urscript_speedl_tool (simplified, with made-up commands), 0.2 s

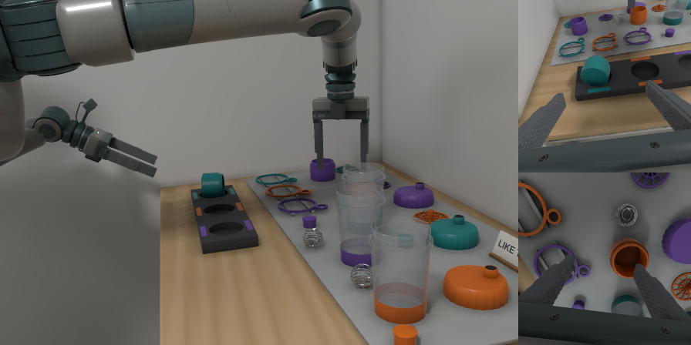R 183 314 1173, -1 100 1, 94 1 -35, 95. L -302 295 1236, 85 50 17, 19 0 -98, 128. Base. Camera 427, -2 26 96, 100 7 0

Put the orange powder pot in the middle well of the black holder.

right: speedl(in_tool([0.000, 0.105, 0.031, -0.01, -0.06, -0.05]), a=5)
right: rq_move(66)
left: speedl(in_tool([0.000, 0.000, 0.000, 0.00, 0.00, 0.00]), a=5)
left: rq_move(0)
set_base([0.000, 0.000, 0.00])
